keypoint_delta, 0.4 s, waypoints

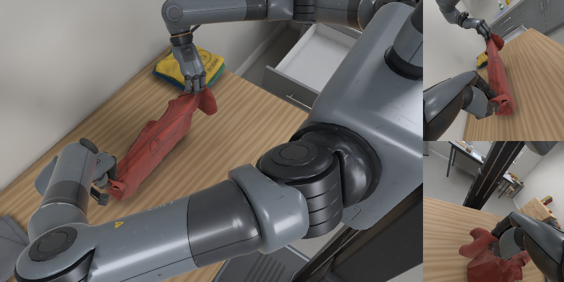R -12 829 744, 2 100 0, 38 0 -93, 0, tips 17 44 121, 25 59 125, 6 56 124, -13 51 121. L -228 858 430, 1 100 0, -30 0 -95, 0, tips 15 -40 123, 24 -52 125, 6 -51 126, -13 -48 121. Base. Camera 1864, 4 83 55, 100 -4 0

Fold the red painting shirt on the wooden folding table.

R524525485498500501500500502t506532480i498476489m500487494 L520523484500499501501499501t508461477i498524487m500517490
